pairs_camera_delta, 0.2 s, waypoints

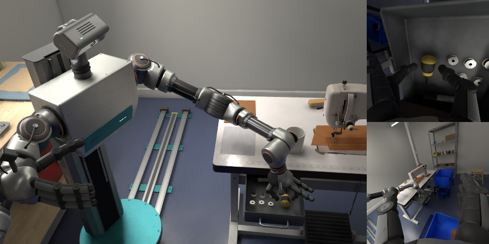R -208 95 713, 94 -20 27, 33 63 -70, 126, tips 0 -75 145, 23 74 147, 0 74 147, -23 74 147. L 398 297 1371, 30 81 51, -92 11 38, 44, tips 0 32 144, 23 -101 131, 0 -30 146, -23 -100 131. Base. Camera 1115, -8 -81 -59

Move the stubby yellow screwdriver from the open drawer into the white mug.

R: position x=+0 y=+0 z=+0 | L: position x=+1 y=+10 z=+7 rotation rx=+0.0 ry=+0.6 rz=+0.2 grip=+1 thumb thumb_x=+0 thumb_y=+0 thumb_z=+0 index index_x=+0 index_y=-3 index_z=-3 middle middle_x=+0 middle_y=+0 middle_z=+0 ring ring_x=+0 ring_y=-3 ring_z=-3 | base forward=+0 left=+1 turn_left=+0.0
